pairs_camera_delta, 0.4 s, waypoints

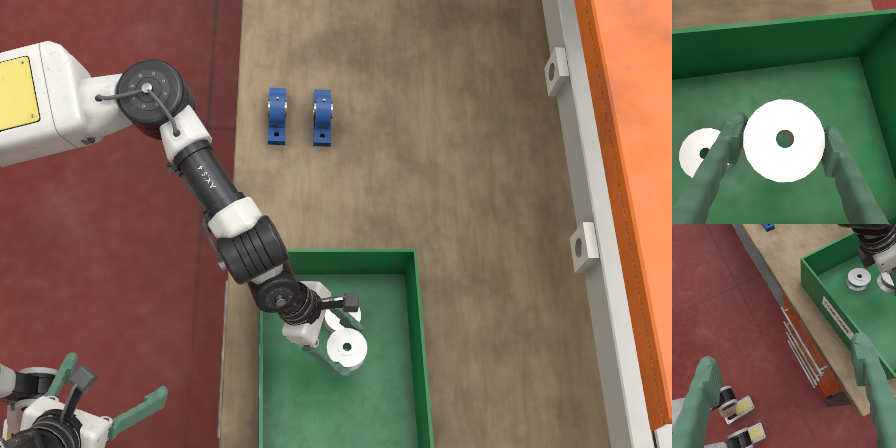R -314 224 1143, 18 -25 95, 94 32 -10, 124. L 17 219 1428, 47 52 71, -28 85 -44, 70. Camera 1521, 8 -44 -90

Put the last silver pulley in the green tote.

R: position x=+0 y=+0 z=+0 | L: position x=-2 y=+20 z=+43 rotation rx=+0.0 ry=+0.0 rz=-0.1 grip=-21
